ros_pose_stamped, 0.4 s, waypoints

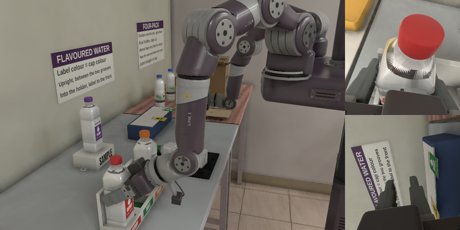R 594 -210 138, 98 20 0, 0 -1 -100, 24. L 375 557 115, 82 17 -54, 20 -98 0, 73. Base. Camera -92 1055 544, 49 -81 -32, -86 -51 -2
right_pose: {position: {x: 0.5941, y: -0.2104, z: 0.1378}, orientation: {x: -0.551, y: 0.445, z: -0.448, w: 0.546}}
right_gripper: {position: 0.0241}
left_pose: {position: {x: 0.3751, y: 0.5567, z: 0.1147}, orientation: {x: -0.873, y: -0.091, z: -0.477, w: 0.047}}
left_gripper: {position: 0.0729}
base: {forward: 0.0000, left: 0.0000, turn_left: 0.000}

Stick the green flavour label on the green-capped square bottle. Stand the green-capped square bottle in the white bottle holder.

right_pose: {position: {x: 0.5940, y: -0.2102, z: 0.1380}, orientation: {x: -0.551, y: 0.445, z: -0.448, w: 0.546}}
left_pose: {position: {x: 0.3395, y: 0.5345, z: 0.1882}, orientation: {x: -0.884, y: -0.108, z: -0.454, w: 0.038}}
base: {forward: 0.0000, left: 0.0001, turn_left: 0.000}
